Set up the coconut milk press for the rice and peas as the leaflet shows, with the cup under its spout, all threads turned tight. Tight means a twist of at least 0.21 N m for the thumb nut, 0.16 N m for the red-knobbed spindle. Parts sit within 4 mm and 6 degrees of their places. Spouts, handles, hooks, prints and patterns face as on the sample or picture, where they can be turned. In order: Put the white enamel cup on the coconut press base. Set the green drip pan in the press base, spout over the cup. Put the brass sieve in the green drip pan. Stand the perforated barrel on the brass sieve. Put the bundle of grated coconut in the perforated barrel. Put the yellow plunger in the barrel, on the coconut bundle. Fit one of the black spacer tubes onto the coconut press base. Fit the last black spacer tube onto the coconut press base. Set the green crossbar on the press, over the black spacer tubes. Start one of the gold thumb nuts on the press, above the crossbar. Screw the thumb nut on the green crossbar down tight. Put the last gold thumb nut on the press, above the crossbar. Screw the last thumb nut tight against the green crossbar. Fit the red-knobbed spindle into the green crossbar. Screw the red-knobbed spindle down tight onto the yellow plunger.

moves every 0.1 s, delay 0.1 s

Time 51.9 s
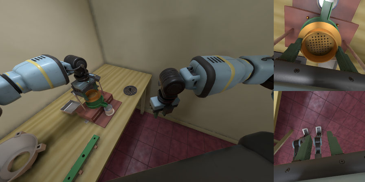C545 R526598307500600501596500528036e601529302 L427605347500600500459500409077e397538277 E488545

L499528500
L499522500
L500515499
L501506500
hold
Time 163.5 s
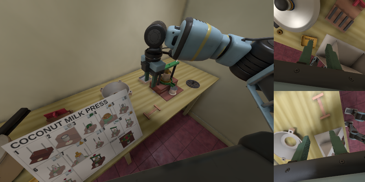C545 R514571338500600501549501413046e584526308 L370563274499600499568501573030e354533203 E488545

hold
hold
hold
L492495497500494500500
L483492492500487500500
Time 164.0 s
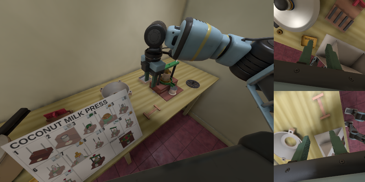C545 R514571338500600501549501413046e584526308 L370563274499600499568501573030e354533203 E488545

L472496487500479500500
L463502484500473500500
L458507483500469500500
L456511482500468500500
L456513481500468500500
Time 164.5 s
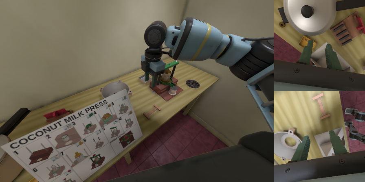C545 R514571338500600501549501413046e584526309 L354563268500600499532501595030e355536196 E488545

L456512481500467501511
L456513481500467501500
L457515481500468500500
L458521482500469500500
L459527483500470501500
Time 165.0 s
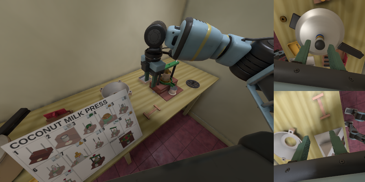C545 R514571338500600501549501413046e584526308 L329570257500600499470501595041e356539189 E488545

L461533484500471501500
L462536484500472501500
L464538485500473501500
L466542486500474500500
L470548488500478500500
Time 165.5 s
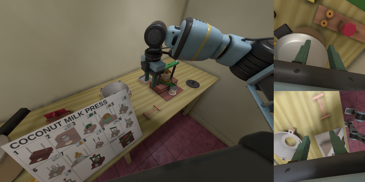C545 R514571338500600501549501413046e584526309 L308588248500600499424500565041e356540188 E488545

L474554490500482501500
L480555493500486501500
L486553496500490501500
L490542497501494501500
L493529498501496501500e498504517
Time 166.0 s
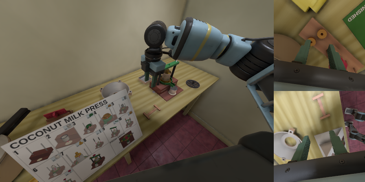C545 R514571338500600501549501413046e584526309 L295617243500600499407501536041e354542198 E488545

L496514499
hold
hold
hold
hold
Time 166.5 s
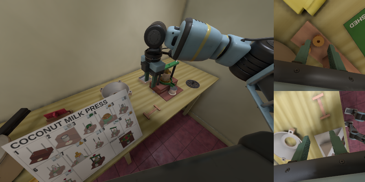C545 R514571338500600501549500413046e584526309 L293625242499600500406499533041e354544203 E488545

hold
L501510501500500499500
L502519501
L502522501
L501518500
L500510500
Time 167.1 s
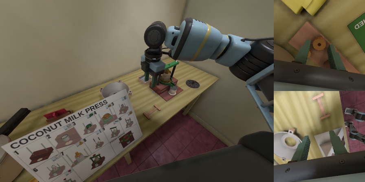C545 R514571338500600501549501413046e584526309 L293632242500600500406500533041e354546206 E488545

L499503500
hold
L501500500499500500479
hold
L500500500500500500500
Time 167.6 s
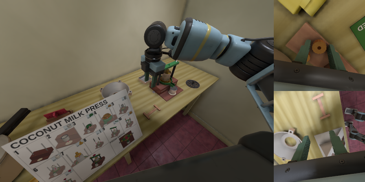C545 R514571338500600501549501413046e584526309 L293634242500600499406501533034e355548208 E488545

hold
hold
hold
L500487500
L501473502
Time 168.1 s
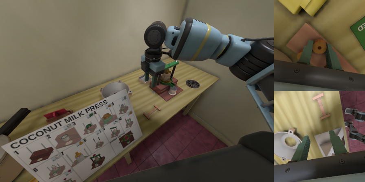C545 R514571338500600501549500413046e584526309 L293634242500600499406501533030e355548208 E488545

L504458505
L508447509500501499500
L510441513500502499500
L513441518
L519448528500502500500
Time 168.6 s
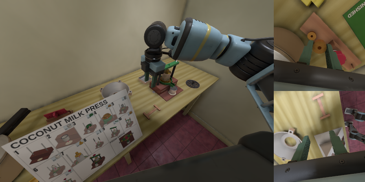C545 R514571338500600501549500413046e584526309 L297607247500600500406500535030e354541198 E488545

L526457537500504500500
L533469545500505499500
L537480549499505499500
L540487550499505500500e499491524
L542490550500505500500e500490526
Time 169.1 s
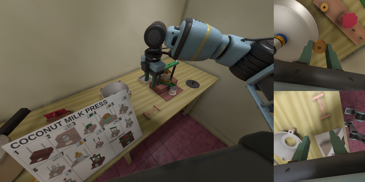C545 R514571338500600501549500413046e584526309 L313588270500600499409501542030e354538203 E488545

L543490549501505499500e501490528
L544490548500505499500e504490531
L544488546500504500500
L546489545501504500500
L547490544501505500500
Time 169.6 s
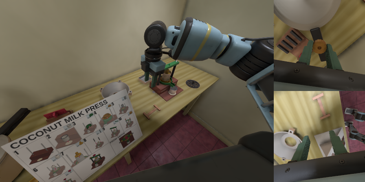C545 R514571338500600501549501413046e584526308 L338582296500600499413500549030e356532219 E488545

L548490543500505499500
L549489542500505499500e514489538
L549489541500505500500e518488538
L550489539500505500500e520490538
L551490538500505500500e523491538
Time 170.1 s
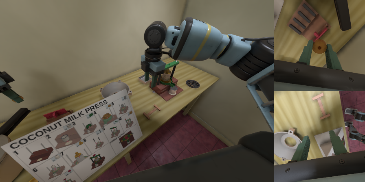C545 R514571338500600501549500413046e584526308 L365577319500600499418501558030e363526240 E488545

L553490537500505500500
L554489535501505500500
L554489534501505500500
L554489533500505500500
L556490531500505500500
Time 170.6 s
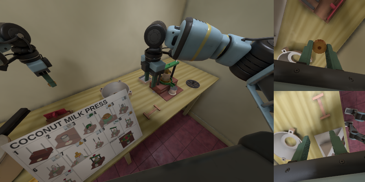C545 R514571338500600501549500413046e584526309 L395571339500600499424501565030e379522261 E488545

L556492530500505500500
L554495527501504500500
L549499524501504500500
L536504517
L524507511500501500500
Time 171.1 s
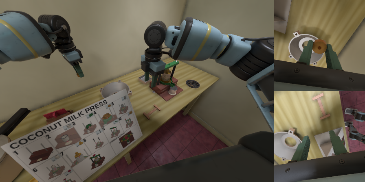C545 R514571338500600501549500413046e584526308 L424568353500600499430501571030e403521278 E488545

L511505506
hold
hold
hold
hold
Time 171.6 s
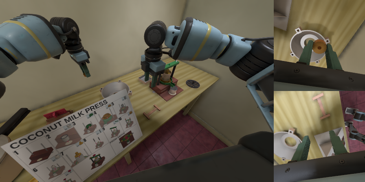C545 R514571338500600501549501413046e584526309 L429570355500600499430501571030e410523281 E488545

B503497496
B507492489
L501500501500501500500 B512487482
B516482475
B520478468
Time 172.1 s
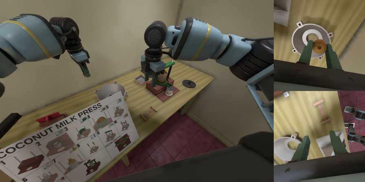C545 R514571338500600501549501413046e583526308 L429570355500600500431501572030e408523279 E488545

B524473462
B527470457
B529467454
B530464451
L501500500 B531463449
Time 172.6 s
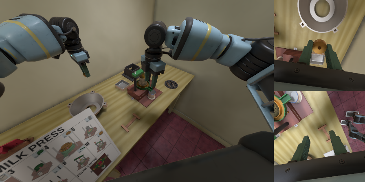C545 R514571338500600501549501413046e581526308 L429570355500600499431501572030e407523277 E488545

B532463447
B532463448
B531464450
B529466452
B527468455
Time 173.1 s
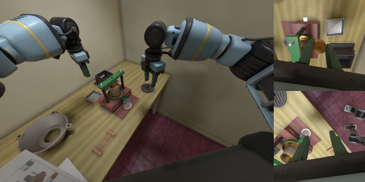C545 R514571337500600500549500413046e581526308 L429570355500600499431501572030e407523277 E488545

B524472460
B521476466
B518480472
B514485478
B509490486
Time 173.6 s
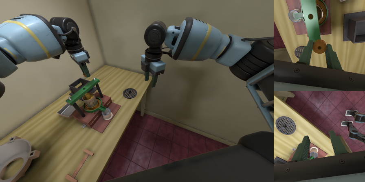C545 R514571338500600500549501413046e583526308 L428570355500600499431501572030e408523279 E488545

B504496493
hold
hold
hold
hold
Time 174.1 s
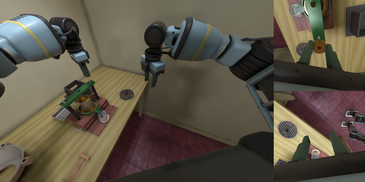C545 R514571338500600501549501413046e585526309 L429570355500600500431501572030e410523281 E488545

L504502504500496500500
L506505505500493500500
L506508505500493501500
L504508505500494501500
L503506503
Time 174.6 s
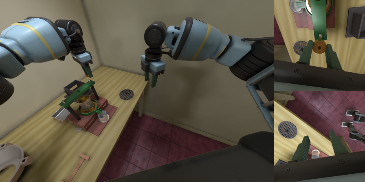C545 R514571338500600501549501413046e584526308 L431573357500600499424500565030e413524282 E488545

L501502501
hold
hold
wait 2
L499500499
L498501497
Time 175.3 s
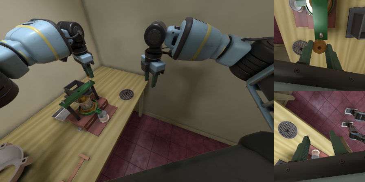C545 R514571338500600501549501413046e584526308 L431574358500600499423500564030e414525283 E488545

L497501496
L496501496
L497502496
L497503496
L497504497
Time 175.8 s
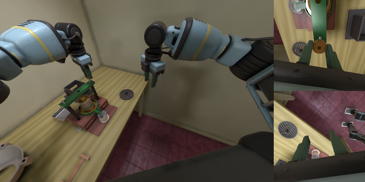C545 R514571338500600501549501413046e584526308 L429575356500600499423500564030e410525281 E488545

L498504497
L499505498
L499505500
L500505500
L500505500
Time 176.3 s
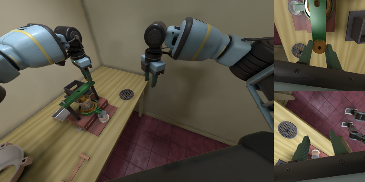C545 R514571338500600501549501413046e584526308 L428577355500600499423500564030e408526281 E488545

L500505500
L500505500
L500505500
L500505500
L500503500
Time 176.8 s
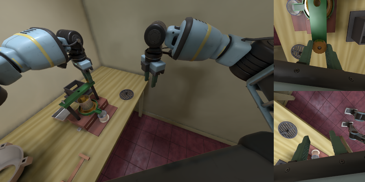C545 R514571338500600501549501413046e584526308 L429580355500600499423500564030e407527281 E488545

L500500500
hold
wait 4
L499500499500524500500
L499500499500548500500
L499500499500557500500
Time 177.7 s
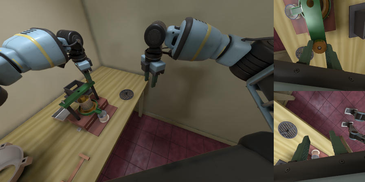C545 R514571338500600501549501413046e584526308 L429580355500600499442500581030e407527281 E488545

L499500499500558500500
L499500500500557500500
L499500500500557500500
L499500500500558500500
L499500500500558501500
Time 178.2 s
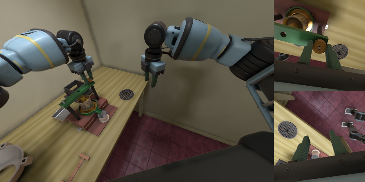C545 R514571338500600501549501413046e584526309 L429580354499600500546501589030e406529281 E488545

L499500500500557501500
L499500500500558500500
L499500501500558500500
L499500501500558501500
L499500501500558501500
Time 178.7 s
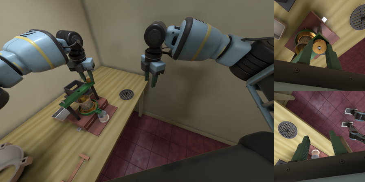C545 R514571338500600501549501413046e584526309 L428581354499600500600501499030e406530281 E488545

L499500501500557500500
L500500501500557500500
L500500501500558501500
L500500501500558500500
L500500501500558500500
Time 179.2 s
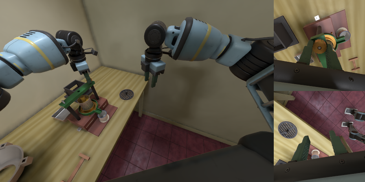C545 R514571338500600501549501413046e584526309 L428581354500600500544500410030e405531281 E488545

L500500501500558500500
L500500500500558500500
L500500500500558500500
L501500500500558500500
L501500500500558500500
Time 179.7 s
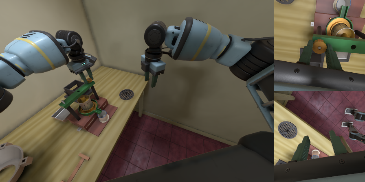C545 R514571338500600501549501413046e584526308 L428581355500600500440500420030e406531281 E488545

L501500500500558500500
L500500499500557500500
L500500499500554500500
L500500499500533500500
L500500499500512500500
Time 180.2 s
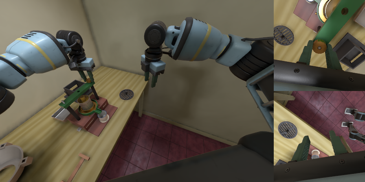C545 R514571338500600501549500413046e584526308 L428581355500600500401500510030e406532281 E488545

hold
hold
L500500499500499500510
hold
hold
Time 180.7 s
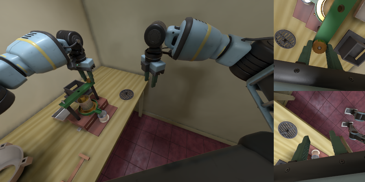C545 R514571338500600501549500413046e584526308 L429581355500600499401500515039e406532281 E488545

hold
L500500500500496500500e500496500
L500500500500476500500
L499499500500455500500
L499500500500446500500
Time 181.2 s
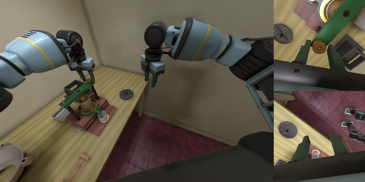C545 R514571338500600501549501413046e584526308 L428581354500600500401500489040e406531281 E488545

L500500501500445500500
L500500500500445500500
L500500500500444500500
L500500500501444500500
L500500500501444500500
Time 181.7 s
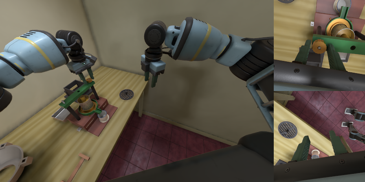C545 R514571338500600501549501413046e584526308 L428581355500600500461500408040e406531281 E488545

L499500500500444500500
L500500500500444500500
L501500500500444500500
L500500500500444500500
L500500499500444500500e499497498
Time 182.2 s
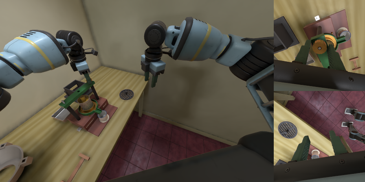C545 R514571338500600501549501413046e584526308 L428581355499600500562501421040e406531281 E488545

L500500499501444500500
L500500500501445500500
L500500500500445500500
L501500500500444499500
L501500500500442500500
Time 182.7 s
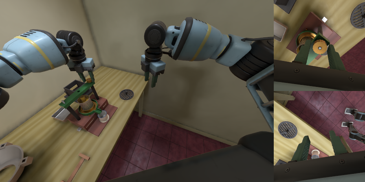C545 R514571338500600501549501413046e584526308 L428581354499600500599501516040e406530280 E488545

L500500500500442500500
L500500501500442500500
L500500500500441500500e502495500
L500500500500441500500
L500500500500442500500
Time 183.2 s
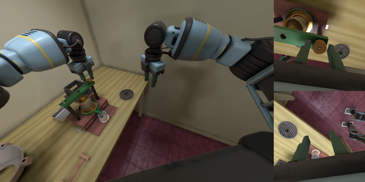C545 R514571338500600501549501413046e584526308 L428581354499600500529501596040e407529281 E488545

L500500500500442500500
L500500500500441500500
L500500500500441500500
L500500500500448500480
L500499500500471500500
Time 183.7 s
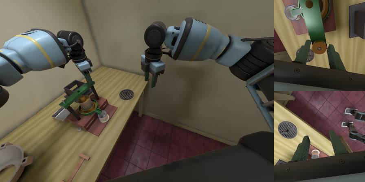C545 R514571338500600501549500413046e584526309 L428581355500600499428500569040e407528281 E488545

hold
L500500500
L500500500500507500500
L500500500500530500500
L500500500500550500500
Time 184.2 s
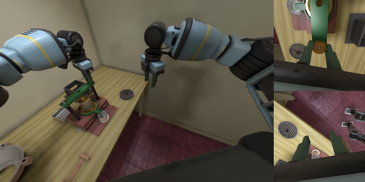C545 R514571338500600501549501413046e584526309 L428581355500600499424500565029e407528281 E488545

L500500500500557500500
L500500500500559500500
L500500500500559500500
L500500500500558500500
L500500500500559500500
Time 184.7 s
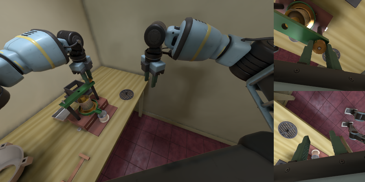C545 R514571338500600501549501413046e584526309 L428581355499600500523501597029e407529281 E488545

L500500500500559500500
L500500500500559500500
L499500500500558500500
L499500500500557500500
L499500500500556501500
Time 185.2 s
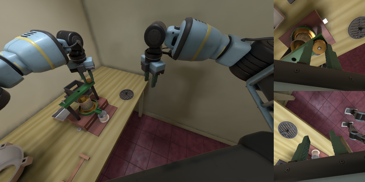C545 R514571338500600501549501413046e584526309 L428581355499600500597501522029e406530281 E488545

L499500500500556501500
L499500500500556500500
L499500500500556500500
L499500500500556501500
L499500500500556500500
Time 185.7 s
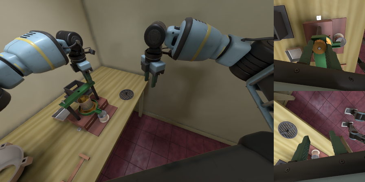C545 R514571338500600501549501413046e584526309 L428581355500600501566500425029e405531281 E488545

L499500500500556500500
L499500500500556500500
L499500500500556500500
L499500500500556500500
L500500500500556500500
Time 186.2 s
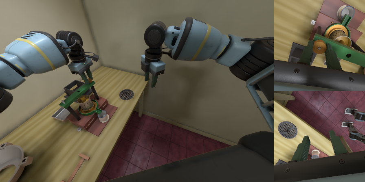C545 R514571338500600501549501413046e584526309 L428581355501600500466500406029e405532281 E488545

L500500500500556500500
L500500500500556500500e501497500
L500500500500556500500
L500500500500556500500
L500500500500546500500
